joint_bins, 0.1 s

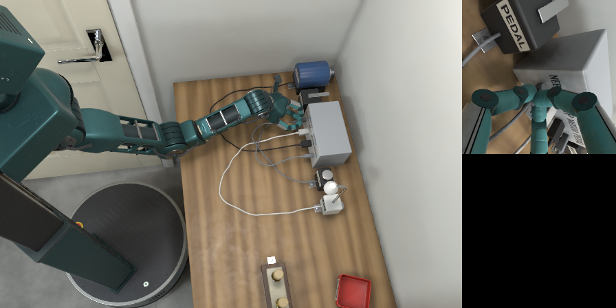R joints 33 35 76 19 -81 57, 615 -359 61, 46 -64 -61, -35 -76 54, 1, tips 0 -12 151, 1 1 145, -11 7 152. Torso joints 583. Base. Camera -37 -530 1255, 32 21 -92, 60 -80 3

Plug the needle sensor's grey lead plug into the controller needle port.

128 128 128 128 128 128 0 128 115 136 136 132 135 112 137 140 128 128 128 128
